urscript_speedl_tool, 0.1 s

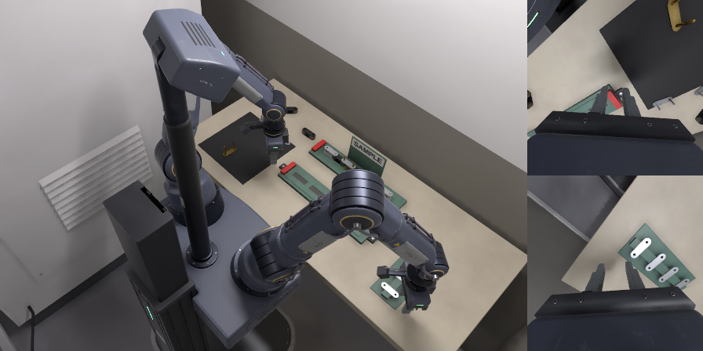R 380 1149 499, 0 100 0, 2 0 100, 38. L 44 1143 985, 1 100 0, -9 0 100, 26. Base. Camera 1225, 1 78 62, 100 -1 0

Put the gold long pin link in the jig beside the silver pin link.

speedl(in_tool([0.000, 0.000, 0.000, 0.00, 0.00, 0.00]), a=5) # right
rq_move(168) # right
speedl(in_tool([0.185, 0.208, -0.013, 0.00, 0.02, -1.01]), a=5) # left
rq_move(194) # left
set_base([0.000, 0.000, 0.00])
